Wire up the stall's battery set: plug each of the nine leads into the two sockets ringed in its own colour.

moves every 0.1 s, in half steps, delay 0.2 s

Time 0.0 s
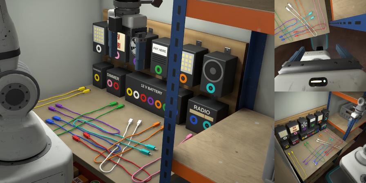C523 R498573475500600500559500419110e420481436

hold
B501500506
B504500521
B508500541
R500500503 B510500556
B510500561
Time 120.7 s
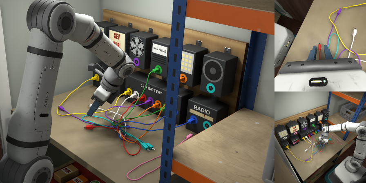C523 R465650546451586513526500597026e452547473

hold
hold
hold
R497514500500504500500
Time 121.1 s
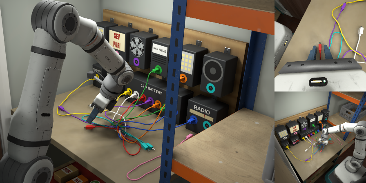C523 R465655545452587512525500597026e453548475

R493528502500508500500
R492534501500508500500
R494530501500506500500
R497524500
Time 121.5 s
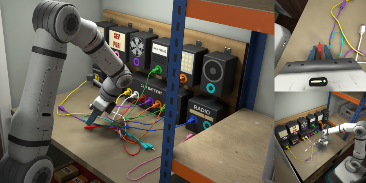C523 R464659546452587514529500596026e453548476

R500520500
R501512498
hold
R500500500
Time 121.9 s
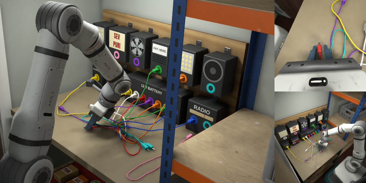C523 R463663546452587515530500595026e455550479

R500500500500500500475
hold
hold
hold
R500498500
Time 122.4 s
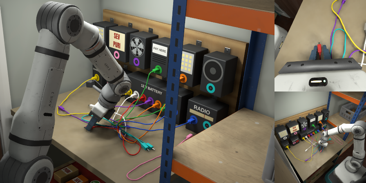C523 R464664546452587515530500595014e455550479

R500488500
R500472500
R500456500
R500448500
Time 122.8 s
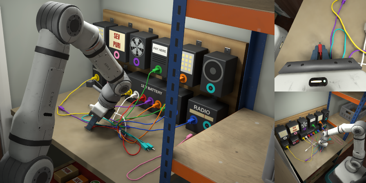C523 R464663546452587515530500595012e455550478

R500458500
R500474500
R500490500
R500496500
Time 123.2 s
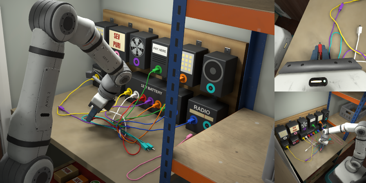C523 R464654546452587515530500595012e452547474

hold
hold
R500472513500504500500
R503446532500512500500
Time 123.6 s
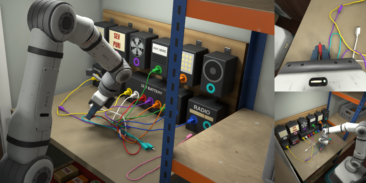C523 R464652546452587515530500595012e451547473

R505440559501534498500
R509456582500556500500
R510476590502570501500
R512492590502574501500
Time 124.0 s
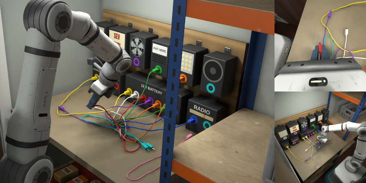C523 R464643554456587522545500589012e449546471

R513498585503574500500
R515500586501574498500
R514500584501574498500
R516500582502574501500
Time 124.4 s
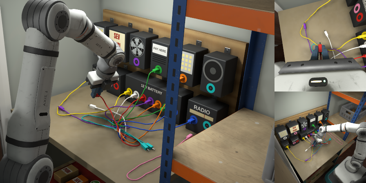C523 R467641572472586542583500555012e448547473

R517500578503572500500
R515502574501570498500
R514500571501568498500
R514498568503566500500
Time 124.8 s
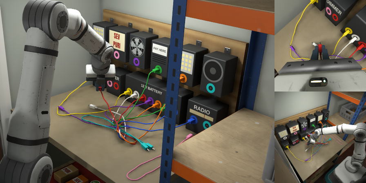C523 R470641589496586551600500507012e446548479

R515498566503566500500
R514500568502568501500
R517510570502566501500
R524530568501560498500
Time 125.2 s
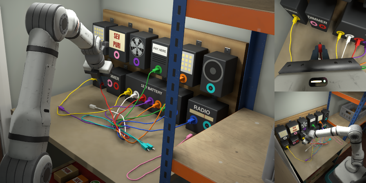C523 R473641603520586548592500462012e444552490

R527544560501546498500
R525550544501524498500
R520542523
R511522508
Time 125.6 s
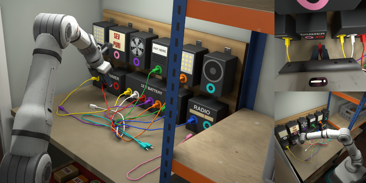C523 R477648616536586537572500431012e443562506

R503506502502500501500
R498500499
hold
R502500501500502500500
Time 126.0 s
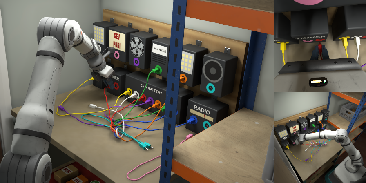C523 R479652618536585538571501430012e445566511

R505500506
R509500512502502501500
R510500510
R512498511
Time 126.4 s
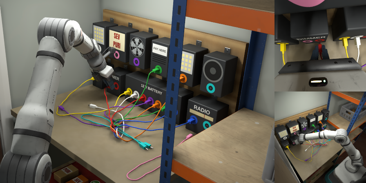C523 R480652619536585537571501429012e445567511

R510498510
R515500514
R515502516
R517502518501500498500
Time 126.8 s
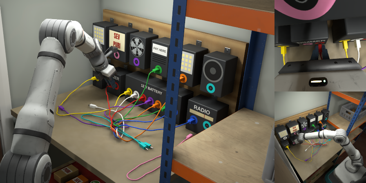C523 R481652620536586537570501429012e446568513

hold
hold
R518502519
R520502523
hold
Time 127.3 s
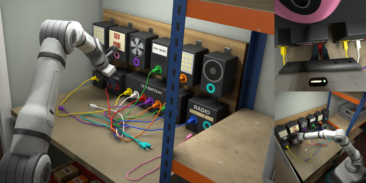C523 R481652620535586536571501429012e446569513

hold
R512502514
R504502505506500495500
R497502498510500490500
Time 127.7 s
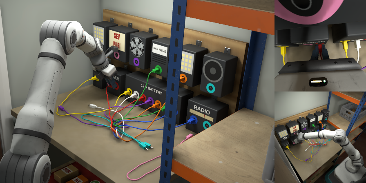C523 R481652620535587536571501429012e446569514

R492504491515500486500
R487502488516500485500
R484502485516500485500
hold
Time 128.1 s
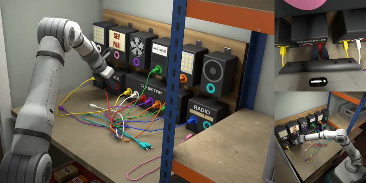C523 R481652620541580543571501429012e444566511

R497502498504500495500
R500500500
hold
hold
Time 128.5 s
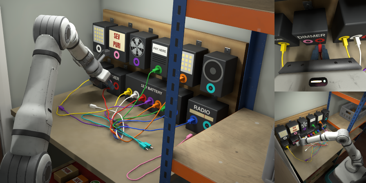C523 R479652618546575547571501429012e442564509

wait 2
R503500502
R506500505501500498500
R510500507
R510500510
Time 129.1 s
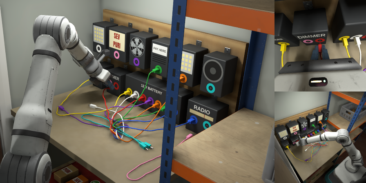C523 R479652619546575547571501429012e442564509

R512498511
R512498511
R513500512
R514500515
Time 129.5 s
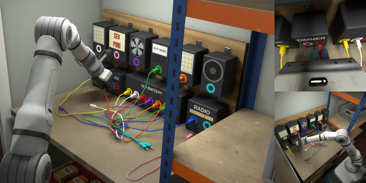C523 R481652620547575547571501429012e443566510

R513500512
hold
hold
hold
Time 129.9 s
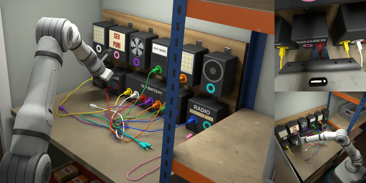C523 R482652621546575547571501429012e444567511

R503500502
R498500499503500500514
R497500498
hold
R497498498
